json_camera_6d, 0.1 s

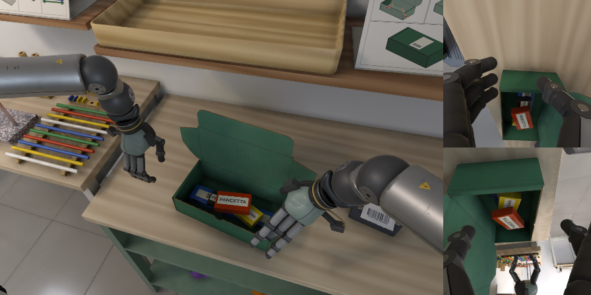R 127 151 687, -43 39 81, -46 68 -57, 114, tips 0 -66 145, 23 99 133, 0 65 147, -23 102 129. L -189 52 810, 19 70 69, 47 -68 56, 51, tips 0 35 145, 23 -34 146, 0 -33 147, -23 -33 146. Base. Camera 763, -6 -66 -75
{"right": {"position": [0.127, 0.151, 0.687], "rotation": [0.776, 0.619, 0.119, -0.458, 0.683, -0.569], "gripper": 0.114, "thumb": [0.000, -0.066, 0.145], "index": [0.023, 0.099, 0.133], "middle": [0.000, 0.065, 0.147], "ring": [-0.023, 0.102, 0.129]}, "left": {"position": [-0.189, 0.052, 0.810], "rotation": [-0.862, -0.222, 0.455, 0.471, -0.682, 0.560], "gripper": 0.051, "thumb": [0.000, 0.035, 0.145], "index": [0.023, -0.034, 0.146], "middle": [0.000, -0.033, 0.147], "ring": [-0.023, -0.033, 0.146]}, "base": [0.000, 0.000, 0.000]}

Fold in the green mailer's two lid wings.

{"right": {"position": [0.126, 0.151, 0.687], "rotation": [0.776, 0.620, 0.117, -0.460, 0.683, -0.568], "gripper": 0.118, "thumb": [0.000, -0.070, 0.145], "index": [0.023, 0.092, 0.137], "middle": [0.000, 0.068, 0.147], "ring": [-0.023, 0.093, 0.137]}, "left": {"position": [-0.189, 0.052, 0.810], "rotation": [-0.862, -0.222, 0.455, 0.471, -0.683, 0.559], "gripper": 0.050, "thumb": [0.000, 0.035, 0.145], "index": [0.023, -0.034, 0.147], "middle": [0.000, -0.033, 0.147], "ring": [-0.023, -0.034, 0.146]}, "base": [0.000, 0.000, 0.000]}
